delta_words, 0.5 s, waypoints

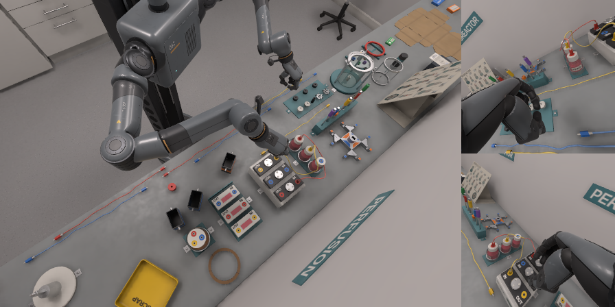R 196 705 341, 12 97 22, 89 -1 -45, 32, tips 16 23 124, 26 71 125, 6 71 124, -13 40 66. L 326 836 724, -2 100 -3, -87 0 49, 0, tips 19 -36 104, 25 -54 104, 6 -44 73, -13 -40 65. Base. Camera 1780, 5 92 40, 100 -6 0

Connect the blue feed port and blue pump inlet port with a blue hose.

R right 0 open 1t501500500i500500500m500500501r500500500 L left 29 down 35 away 23 tipaway 2 tipright 1 open 8t499507503i501490505m500500502r500500502 B500500500
